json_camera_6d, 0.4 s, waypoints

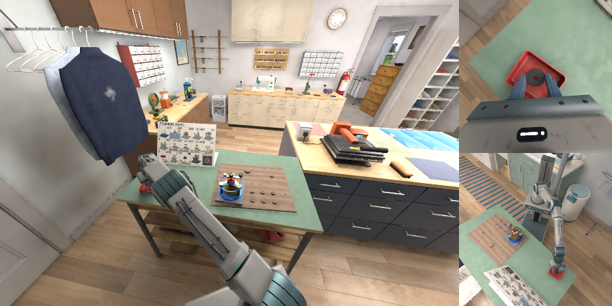R -464 172 899, -32 60 74, 71 -36 60, 39. Base. Camera 1538, 1 -83 -56
{"arm": {"position": [-0.464, 0.172, 0.899], "rotation": [-0.626, -0.717, 0.307, 0.711, -0.363, 0.603], "gripper": 0.039}, "base": [0.000, 0.000, 0.000]}

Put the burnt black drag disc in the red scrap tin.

{"arm": {"position": [-0.465, 0.190, 0.912], "rotation": [-0.626, -0.717, 0.308, 0.711, -0.362, 0.603], "gripper": 0.035}, "base": [0.000, 0.000, 0.000]}
